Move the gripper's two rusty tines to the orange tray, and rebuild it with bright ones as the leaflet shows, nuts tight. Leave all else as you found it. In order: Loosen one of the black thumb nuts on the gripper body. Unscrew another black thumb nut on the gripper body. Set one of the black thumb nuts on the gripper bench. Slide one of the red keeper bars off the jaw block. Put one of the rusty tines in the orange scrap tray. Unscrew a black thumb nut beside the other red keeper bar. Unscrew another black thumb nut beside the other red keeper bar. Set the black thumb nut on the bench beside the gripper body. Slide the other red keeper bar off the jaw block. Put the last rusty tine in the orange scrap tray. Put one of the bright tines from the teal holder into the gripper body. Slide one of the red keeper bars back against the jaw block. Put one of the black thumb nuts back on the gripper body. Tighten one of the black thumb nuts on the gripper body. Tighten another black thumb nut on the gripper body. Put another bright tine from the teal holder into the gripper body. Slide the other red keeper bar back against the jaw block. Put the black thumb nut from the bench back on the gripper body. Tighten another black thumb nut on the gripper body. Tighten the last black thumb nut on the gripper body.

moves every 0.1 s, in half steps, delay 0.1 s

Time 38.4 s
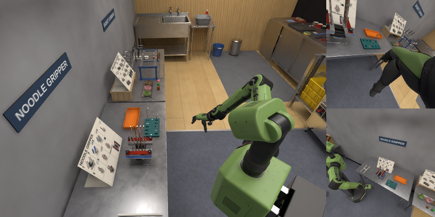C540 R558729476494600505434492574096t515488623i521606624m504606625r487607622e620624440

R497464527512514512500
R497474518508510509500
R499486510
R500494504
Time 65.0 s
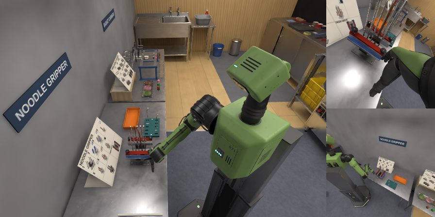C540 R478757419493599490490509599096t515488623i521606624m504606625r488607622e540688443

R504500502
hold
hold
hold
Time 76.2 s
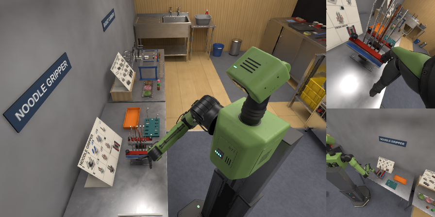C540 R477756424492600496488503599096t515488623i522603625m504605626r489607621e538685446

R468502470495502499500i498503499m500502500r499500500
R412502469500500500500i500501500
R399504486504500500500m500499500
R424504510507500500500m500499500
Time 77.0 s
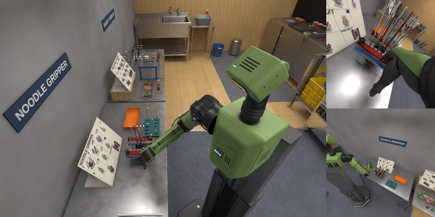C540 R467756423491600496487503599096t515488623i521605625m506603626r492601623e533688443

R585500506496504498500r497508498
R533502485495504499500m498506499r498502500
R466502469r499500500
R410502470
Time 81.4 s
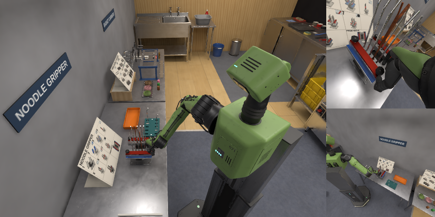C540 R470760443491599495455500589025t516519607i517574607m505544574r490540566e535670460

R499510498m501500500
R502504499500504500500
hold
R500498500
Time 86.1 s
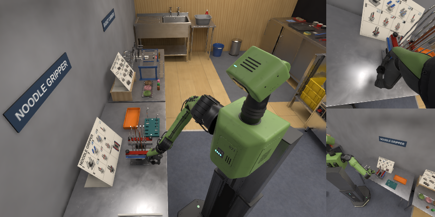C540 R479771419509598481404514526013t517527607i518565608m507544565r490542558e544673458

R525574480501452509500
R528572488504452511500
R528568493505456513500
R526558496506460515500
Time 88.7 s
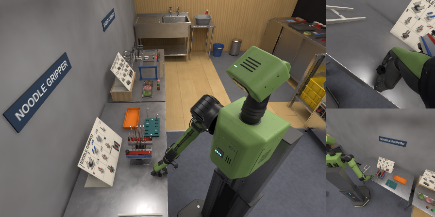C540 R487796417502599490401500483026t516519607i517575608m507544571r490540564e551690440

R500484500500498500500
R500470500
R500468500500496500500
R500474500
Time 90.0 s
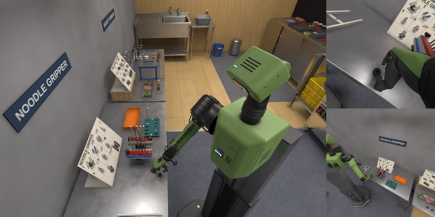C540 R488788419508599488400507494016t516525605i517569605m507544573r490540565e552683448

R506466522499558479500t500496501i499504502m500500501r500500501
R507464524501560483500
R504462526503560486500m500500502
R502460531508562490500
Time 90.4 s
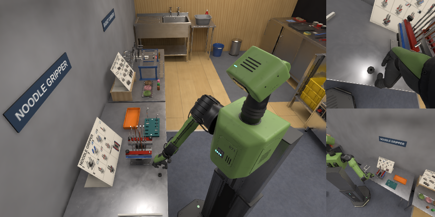C540 R490780424515597482411522539020t517523606i517571607m506544574r490540566e551678454

R498458536510562494500
R496456540512562500500
R491456543514560503500
R486454543517560509500
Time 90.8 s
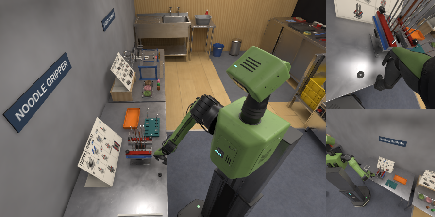C540 R489771433509598484436518575021t517522606i517572607m506544574r490540566e548673458

R478454541515558514500
R469456537514556520500
R457460530512556523500
R449464521509554527500
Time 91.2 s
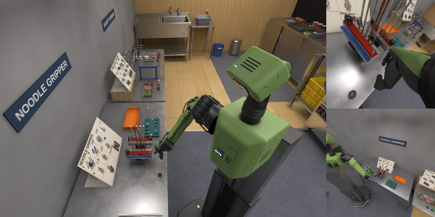C540 R484763440494600492466505594021t517522606i517572607m506544574r490540566e542672459

R446472511505546527500
R451482504500536523500
R465498500499524514500
R481512500500512504500
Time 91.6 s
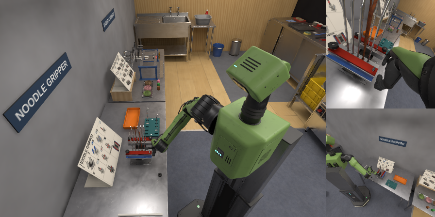C540 R473758442475597499496500600021t517522606i517572607m506544574r490540566e537676455

R491522501500504496500
R497528499500500493500
R500530500499500491500
R500526500500500493500
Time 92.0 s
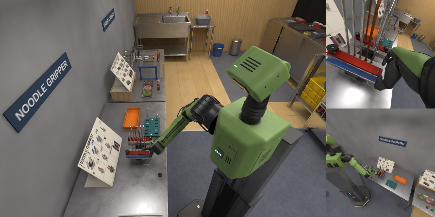C540 R472764442479598500499500600021t517522606i517572607m506544574r490540566e536681451

R500516500500500496500
hold
hold
Ri500500501
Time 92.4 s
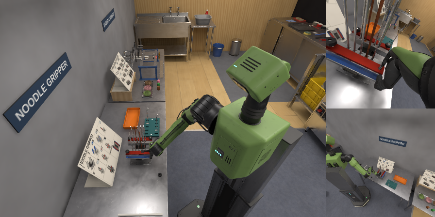C540 R472766442481598500499500600021t517522606i517572607m506544574r490540566e536682450

R500500500t500504501i500496501
hold
Rt501504500i501495500
Rt501503500i501495500
Rt500497499i501495500
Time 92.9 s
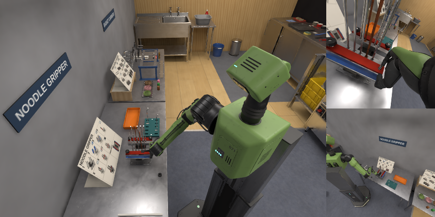C540 R472766442481598500499500600015t517525607i517567608m506544574r490540566e536682450

Rt500500499i500499499
Rt500505498i500496498m500500498r500500498
Rt500510497i501492496m500500497r500500497
Rt501510497i502490496m500500497
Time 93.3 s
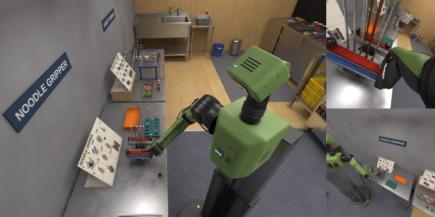C540 R472766442481598500499500600013t517526606i518565607m506544573r490540564e536682450

R500492500501500502500t501511496i502488495m500500497r500500497
R500484500500500504500t501511496m500500497r500500497
R500478500500500507500m500500497
R500478500500500507500m500500497r500501497
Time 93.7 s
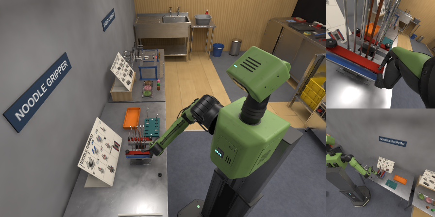C540 R472764442479598500499500600013t517527607i517565608m506544569r490540561e536680452

R500478500
R499478498500500504500t501511495m500500497r500501497
R497480499500500507500
R497482499m500500497r500501498
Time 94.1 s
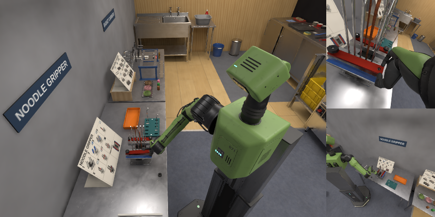C540 R471759442474597500499500600013t517527607i517565608m506544565r490542557e536677454

R497488499
hold
Rm500501499r500501499
R500500500498500501500
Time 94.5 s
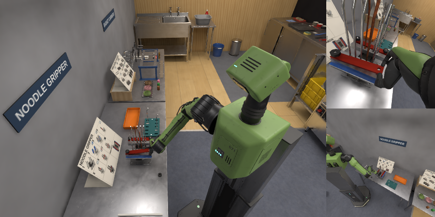C540 R471757442473596500499500600013t517527607i517566608m506544563r490543556e536677455

hold
R500498500500500500500
hold
hold
R500500493500504500500
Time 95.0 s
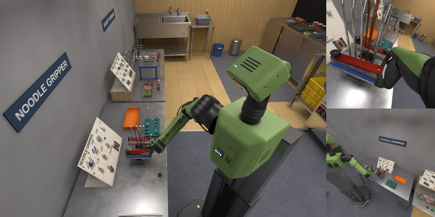C540 R471757442473596500499500600013t517527607i517566608m506545563r490543556e536676455

R501498486500508500500
R500498481500512500500
R498498480500514500500
R498500480500514500500
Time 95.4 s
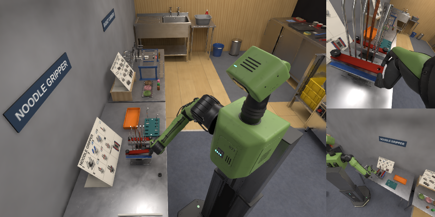C540 R471757440473596501505500600013t517527607i517566608m506545563r490543556e536680452

R498500480499514498500
R499502482501512497500
R498508485500510496500
R499514491
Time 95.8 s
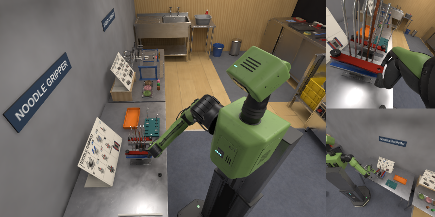C540 R470757436475597504514500599013t517527607i517566608m506545563r490543556e535684447

R501520497499502494500
R502524499499500494500
R502526499499500494500
R500526500499500494500
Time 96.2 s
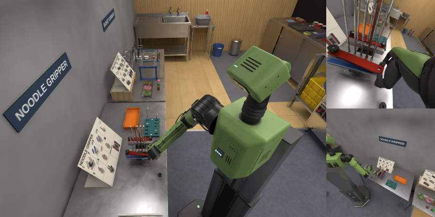C540 R471761435478598504516500599013t518527607i517565608m506545563r490543556e534687444

R502522499499500494500
R502514499
hold
hold
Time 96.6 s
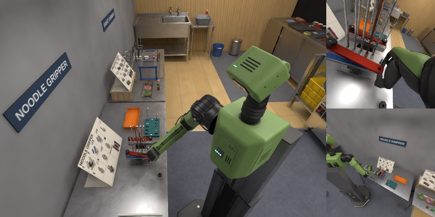C540 R471765435481598503516500599013t518527607i517565608m506545563r490543556e534688442

hold
Rt499506498i501493498
Rt499500500i500499500
Rt500498500i500501500
Rt500497500i500503500
Rt500496500i500504499
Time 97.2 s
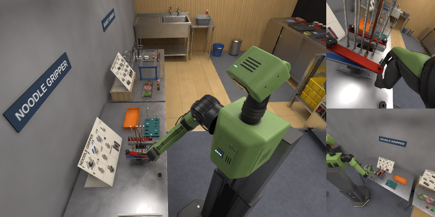C540 R471765435481598503516500599016t517525607i517567608m506545563r490543556e534688442

Rt500496500i500504500
Rt500498500i499503500
hold
R500488500501500502500
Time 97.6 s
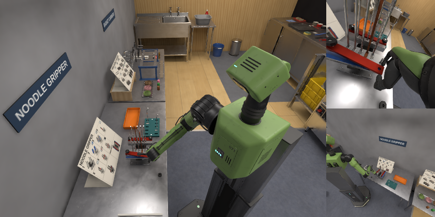C540 R471765435481598503516500599021t517522607i517571608m506545563r490543556e534688442

R500470500501500506500
R500458500502500511500
R501462502502500511500
R500474500m500500501
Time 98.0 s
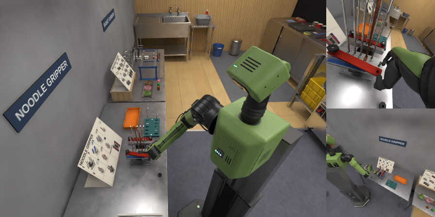C540 R471759435476597504516500599021t517522607i517571608m506545563r490543556e535685446

Rm500499505r500498505
Rm500500506r500497506
Rm500500506r500498508
Rm500500506r500499506
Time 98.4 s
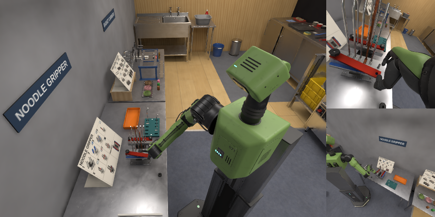C540 R471757435475597504516500599021t517522607i517571608m506544569r490540562e535684447

Rm500499505
hold
Rr500500501
hold
R519504500501502497500
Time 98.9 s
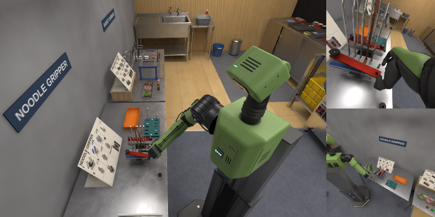C540 R471757435475597504516500599020t517522607i517571608m506543574r490540566e535684447

R552512502500508493500
R581524503502512487500
R593532503501514483500
R582532500501514486500
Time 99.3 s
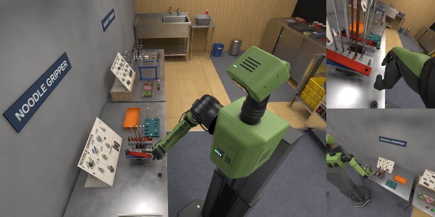C540 R485761436483598506523498597020t517522607i517571608m506543574r490540566e542685446

R559524498500510488500
R534514498500506493500
hold
hold
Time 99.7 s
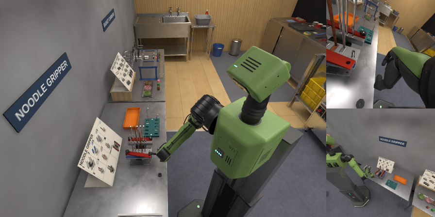C540 R494765436489599507528496596020t517522607i517571608m506543574r490540566e546687445

hold
B499500503
R500500500 B496500512
B491500525
R502500499 B487500538
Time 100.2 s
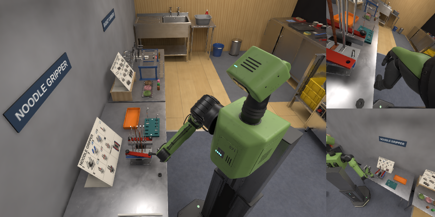C540 R492765434489599507524496597020t517522607i517571608m506543574r490540566e545687444

R502500499 B483499550
B479499560
R499500498 B475498568
B473498574
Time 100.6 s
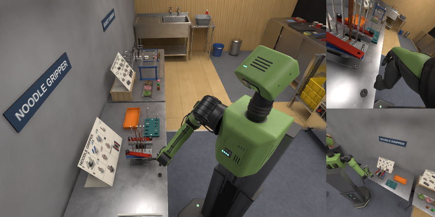C540 R490765425488599505511496599020t517522607i517571608m506543574r490540566e539687443

B472498579
B472498579
B472498580
R499500498 B472498578
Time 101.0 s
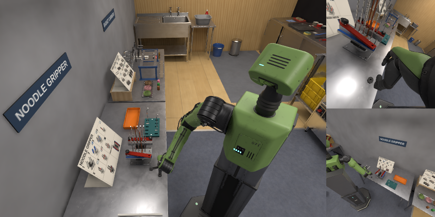C540 R487765411487599502489496599020t517522607i517571608m506543574r490540566e532687439

B474498573
B477498565
R501500502 B480499555
B484499544
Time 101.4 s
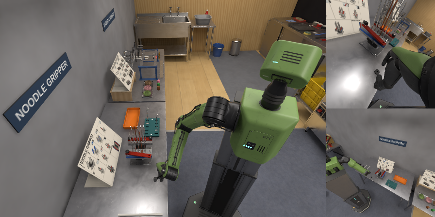C540 R488765397487599499467496594020t517522607i517571608m506543574r490540566e526687435

B488499533
B493499521
R500500500 B497500511
B498499513
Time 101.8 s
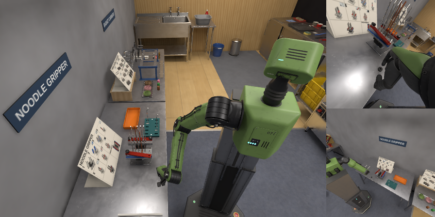C540 R489765393487599498461496592020t517522607i517571608m506543574r490540566e524687433

B494499527
B489499544
B486499558
B484499567
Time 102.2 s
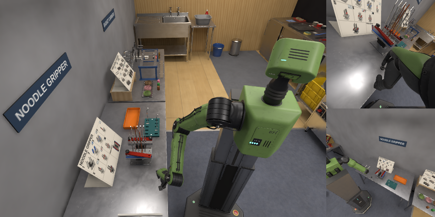C540 R490765386487599497453496588020t517522607i517571608m506543574r490540566e521687428

R501500497 B483498571
B483498570
B485499565
B487499555
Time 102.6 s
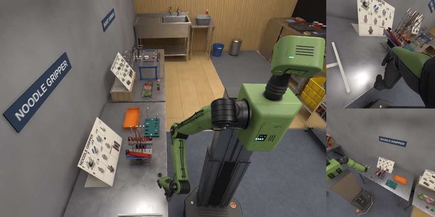C540 R496765369488599494434496575020t517522607i517571608m506543574r490540566e517687418

R501500502 B490499542
R499500503 B494499526
hold
hold
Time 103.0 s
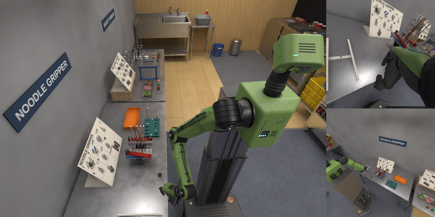C540 R499765364488599493428496570020t517522607i517571608m506543574r490540566e516687415

R500500500
hold
hold
hold
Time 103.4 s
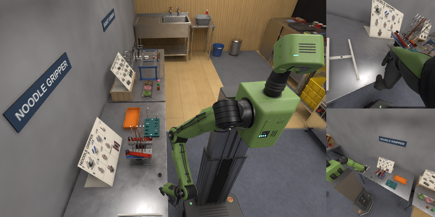C540 R499765364489599494428496570020t517522607i517571608m506543574r490540566e516687415

R483504522516492500500t500507500i501493500 B500500500
R467508545532484499500t500509500i501495500
R451508566545476497500t500510497i501491496m500500499r500500499
R444506578553474494500t500499500i500497500m500500501r500500501
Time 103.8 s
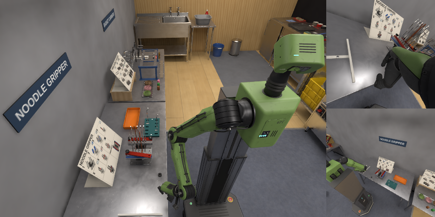C540 R493766372490599511422485560009t517530606i518565607m506543574r490540566e514685415

R440502587556474492500t500504500i500496501m500500501r500500501
R438498588557478490500t500499501i500497502
R441494589557480487500t500502500
R441490589558482484500t500502500r500500499
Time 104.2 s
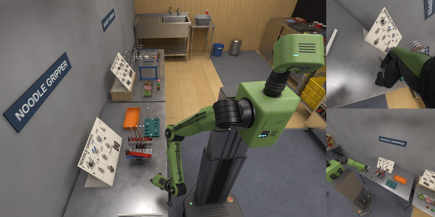C540 R481766392492588547412472537006t517531606i518561608m506543574r490540567e510682415

R439486590559484481500t501511495i502488494m500500498r500500498
R440482591558486480500t500502500i500499500m500501500r500500499
R443476592558488477500t501505497i501495497m500500499r500500499
R444472594557490475500t500496502i499506502m500500501r500500501
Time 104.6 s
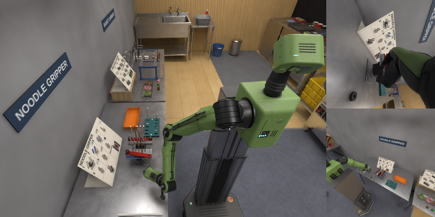C540 R470762412497562578405474516000t518537605i519556606m507544574r490540565e508680415

R446468593556494474500i499504502
R447464592555496472500
R453462581548498471500
R461464572540498474500
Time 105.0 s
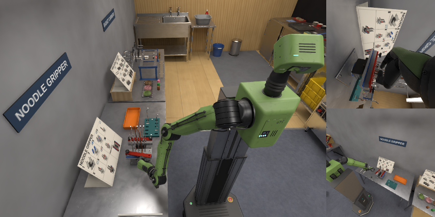C540 R459754431503528596401490506002t518534606i518560608m507543574r490540566e506678415

R473472553530500480500
R482480536520500486500
R491490517
R497494507503500498500
